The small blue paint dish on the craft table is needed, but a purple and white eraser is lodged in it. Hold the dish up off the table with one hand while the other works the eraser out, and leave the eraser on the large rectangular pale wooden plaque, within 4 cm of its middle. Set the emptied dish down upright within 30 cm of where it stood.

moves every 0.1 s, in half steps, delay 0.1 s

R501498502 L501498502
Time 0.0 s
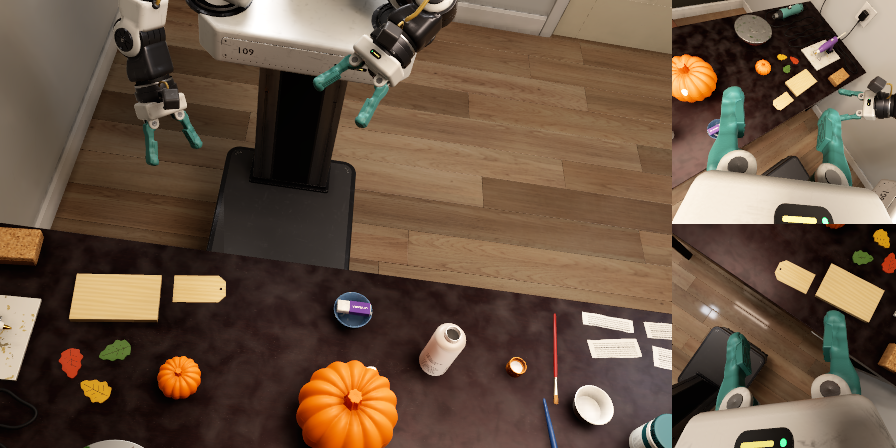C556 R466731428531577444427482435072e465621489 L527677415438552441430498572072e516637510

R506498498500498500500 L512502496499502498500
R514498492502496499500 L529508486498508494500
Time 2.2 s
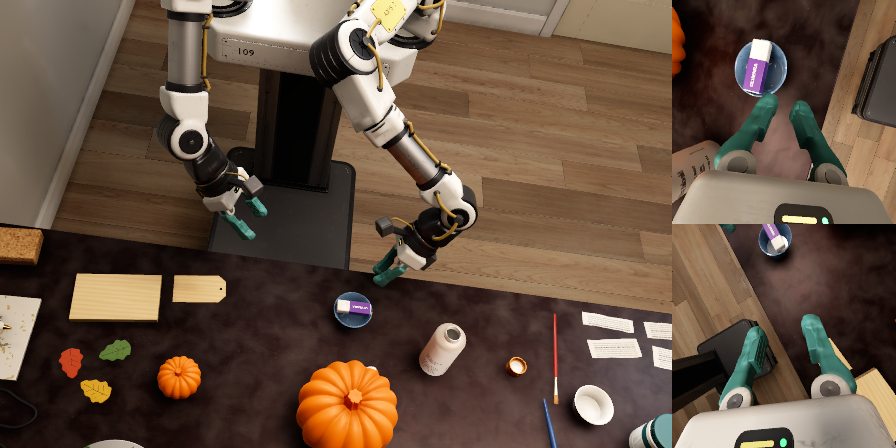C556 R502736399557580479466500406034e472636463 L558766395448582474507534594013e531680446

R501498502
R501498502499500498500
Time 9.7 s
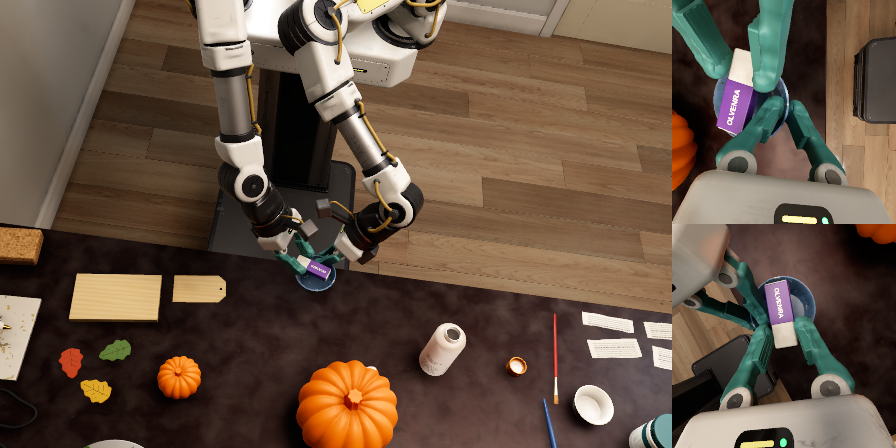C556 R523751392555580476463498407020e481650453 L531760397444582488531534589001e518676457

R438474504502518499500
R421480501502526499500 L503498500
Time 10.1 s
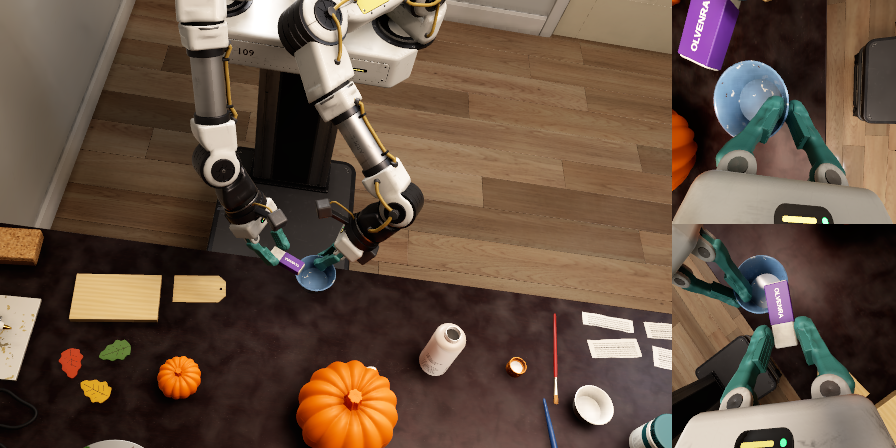C556 R510747393553579469451499413020e475644456 L531760397444582488531534589001e518676456

R392502498501538502500 L524500492
R392508495501540502500e462496509 L530500490
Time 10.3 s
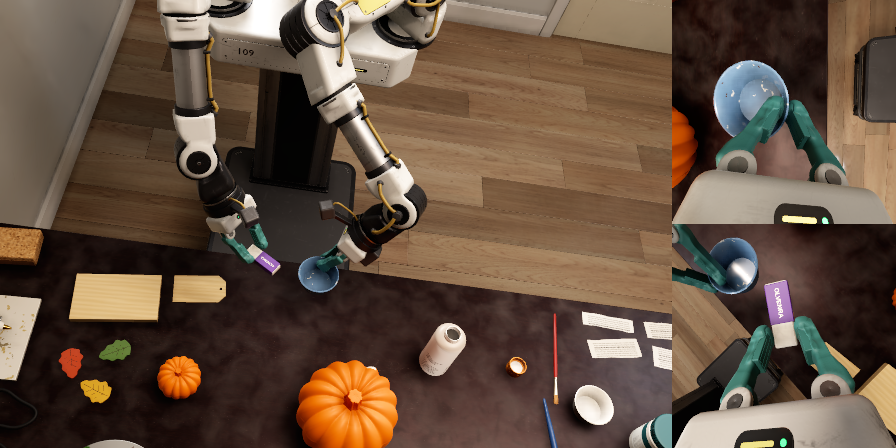C556 R500747392548579463440499420020e470643458 L533760396444582488531534589001e519676456

R392512495500540500500e464502505 L536502488501500502500
R392516495500540500500e460508503 L540504487
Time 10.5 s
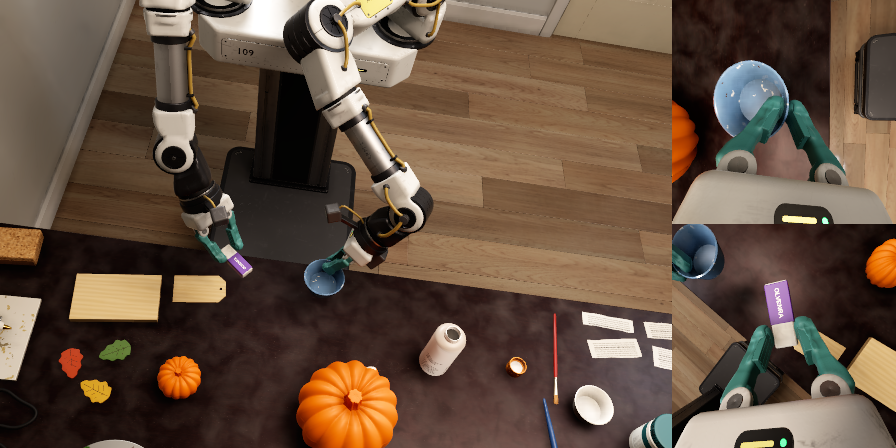C556 R489748392543580457430499429020e466642459 L536760395444582488531534589001e520677454

R392520495500538500500e458514501 L539506486e524526479
R394526494500540500500 L538508487e520528483
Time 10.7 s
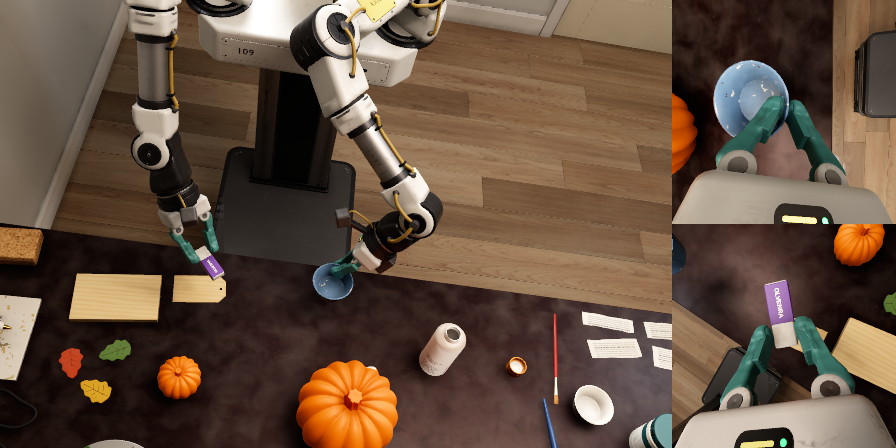C556 R478750391537580452421500439020e462642459 L540761394444582489531533589001e523678451

R395530496500540500500 L536512488e521532482
R396534495501540502500e479516496 L534516489500500500500e524532482
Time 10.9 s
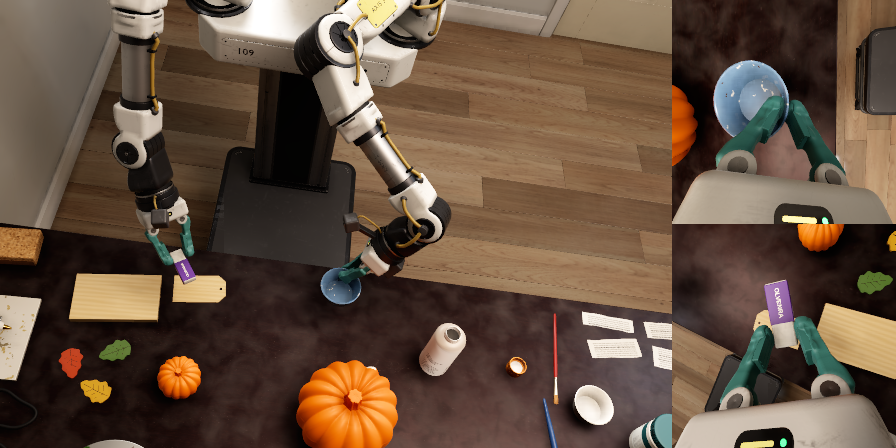C556 R468753390530579448413500450020e458644459 L543762392444582489531533589001e525681450

R399538495501538502500e469534488 L533520488e525532484
R412542496498536501500 L528524491e525534484
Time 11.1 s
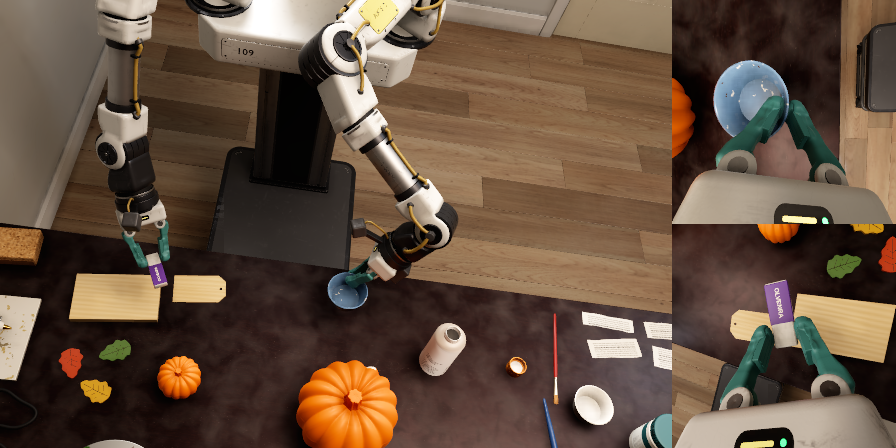C556 R457756390523580444408500462020e455647459 L546764391444582489531533589001e527684448

R425544496498532501500 L522528493e520532490
R443544497498526501500 L515526496500500500500
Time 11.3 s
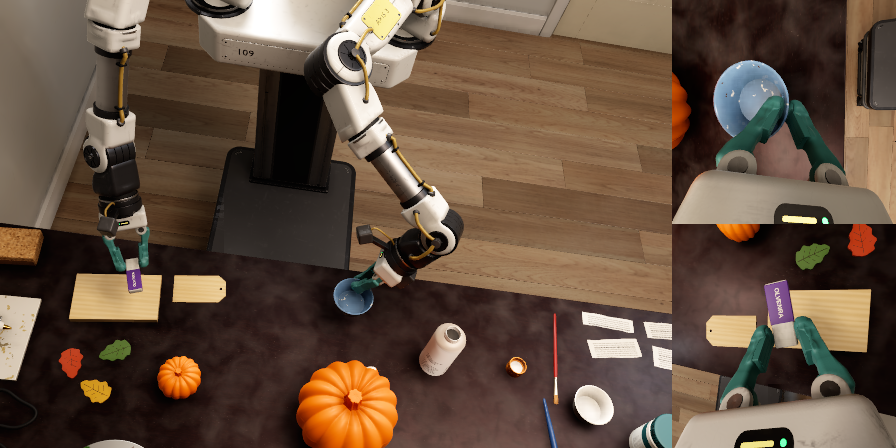C556 R449761389516580442404500473020e452650458 L549767390444582489531533589001e529687447

R459538498500520500500 L509522498
R477538499500514500500 L506520501
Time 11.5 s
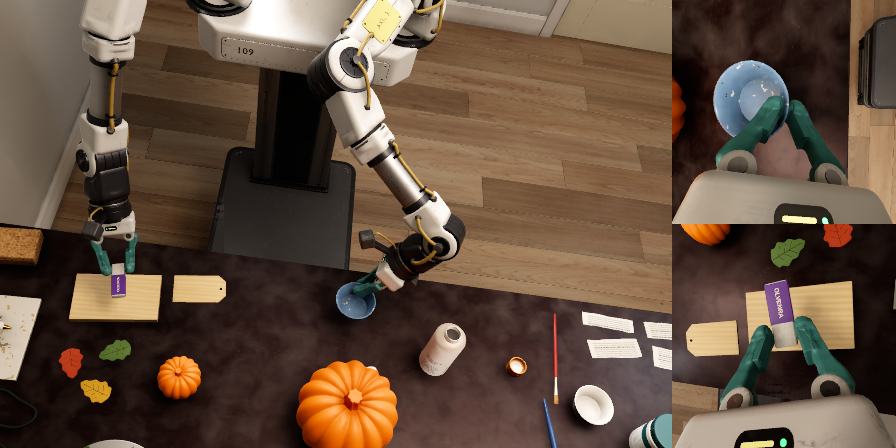C556 R443765389511580441402500481020e450654456 L550769389444582490532533589001e531690446

R490526500 L501510502
R498514501 L501504502
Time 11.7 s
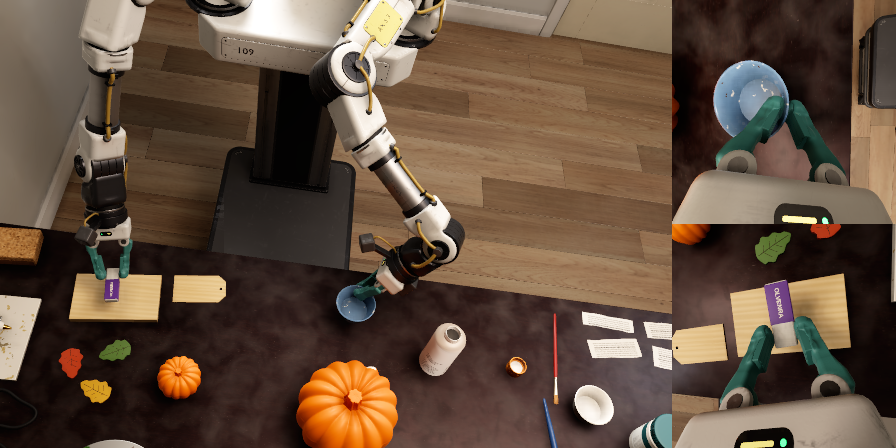C556 R441769388509580440401500486020e450657454 L551771389444582490531533589001e532691446

hold
hold
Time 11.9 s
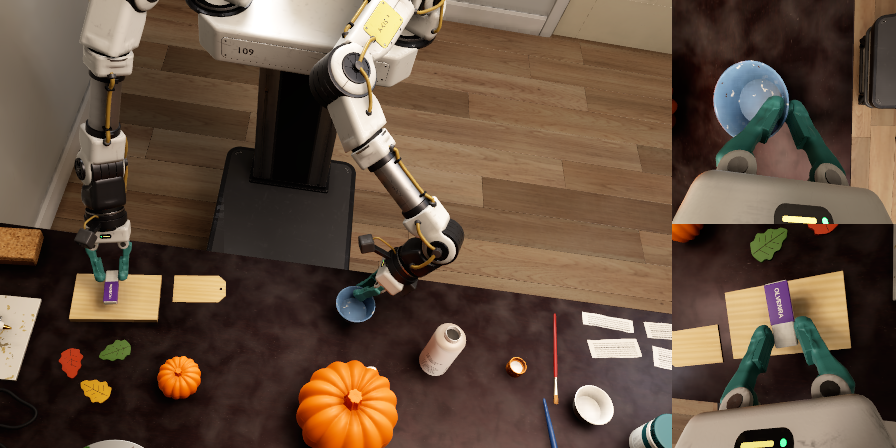C556 R441770389509580440401500486020e450659453 L550772389444582489531533589001e532692446

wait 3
R503498500
hold
hold
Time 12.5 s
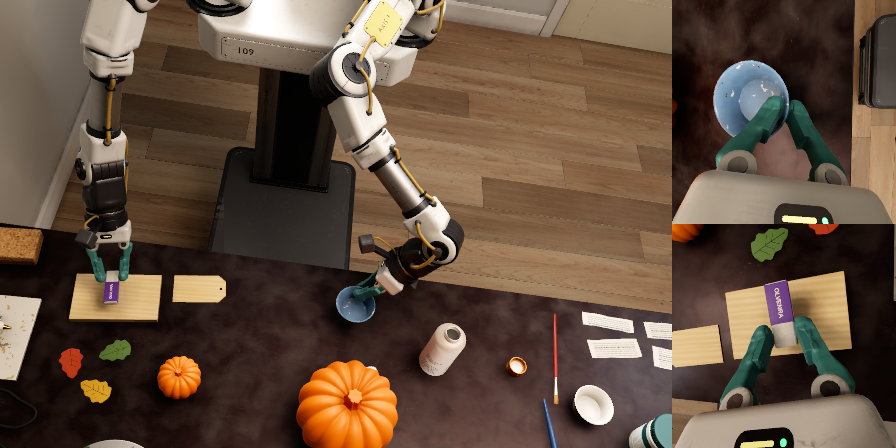C556 R441770388509580440401500486020e450659453 L550772389444582489531533589001e532692446

hold
R502508503498500501500
R502520503495500504500
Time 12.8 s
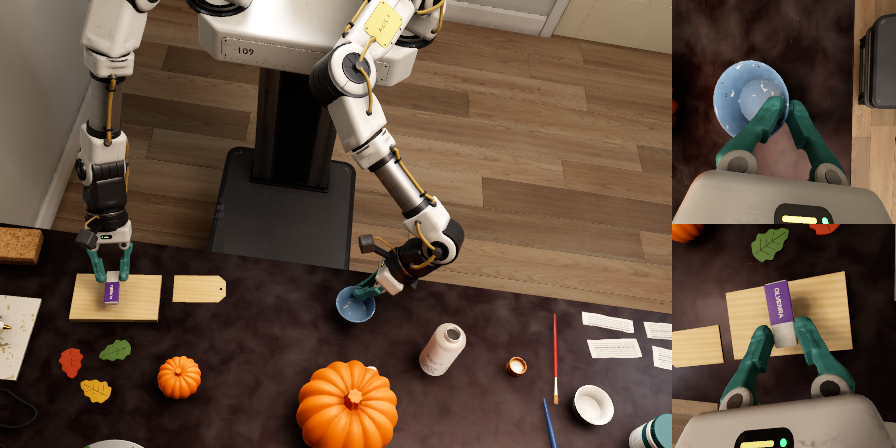C556 R441770388509580440401500486020e450659453 L551772389444582489531533589001e532692446

R501524502
R500522500497500502500
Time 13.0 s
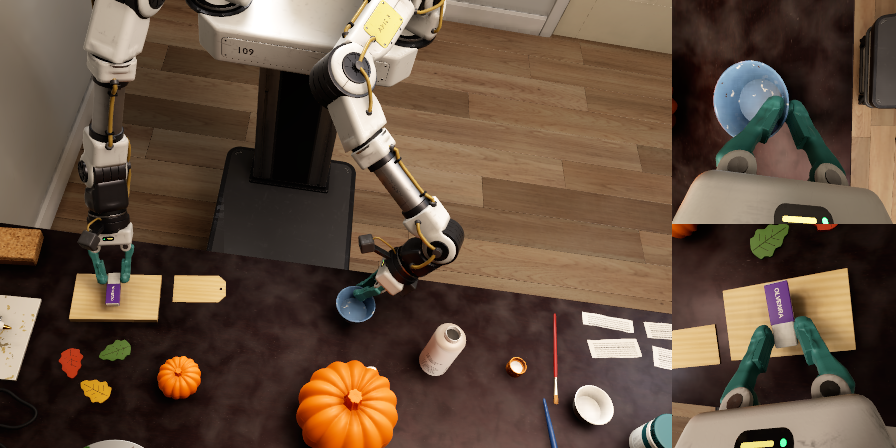C556 R441773389508579439401499485020e451661452 L551772389444582489531533589001e532692446

R501516502
R501510502497500500524
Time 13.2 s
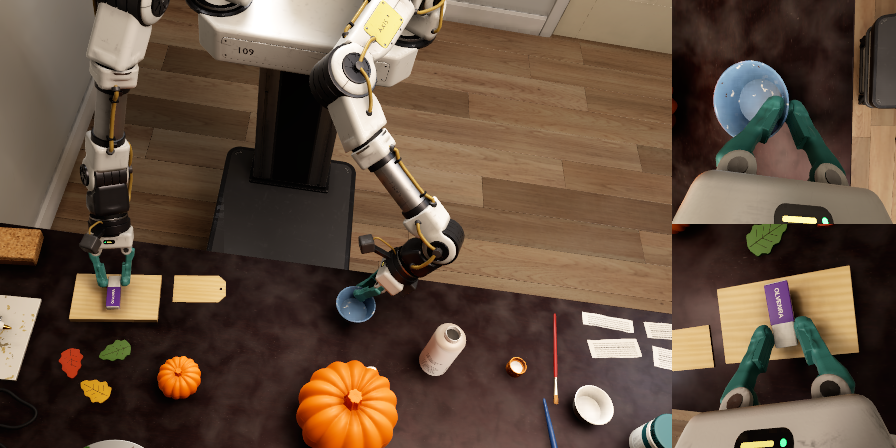C556 R441775388508579439401498485020e452663451 L551772389444582489531533589001e532692446

R501504502
R501502502
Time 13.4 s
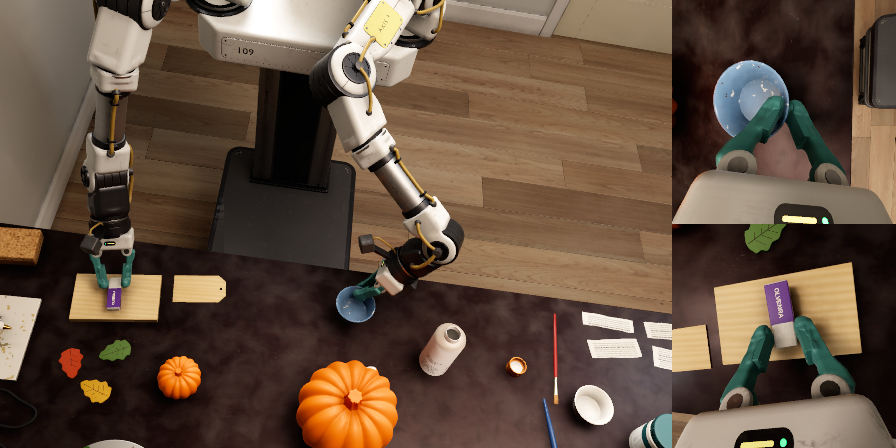C556 R441776388508578438401498485021e452664451 L550772389444582489531533589001e532692446

hold
hold
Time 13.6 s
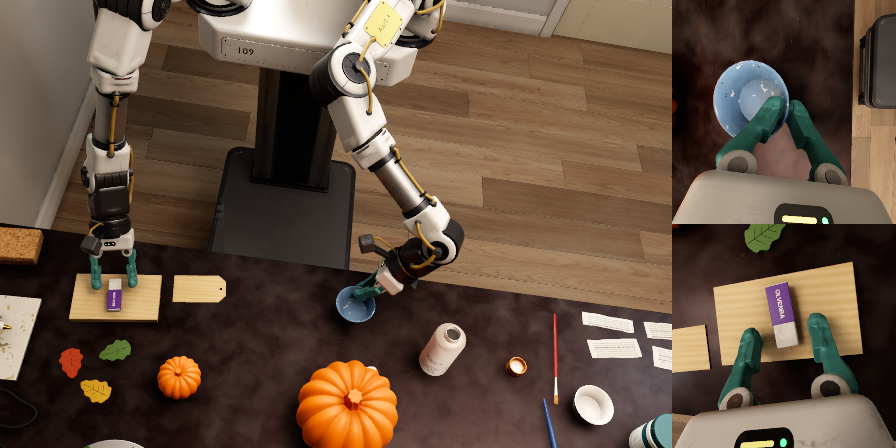C556 R441777388508578438401498485044e452665451 L551772389444582489531533589001e532692446

hold
R500488507 L502510506501500502500
R500476513 L503522508e504524502
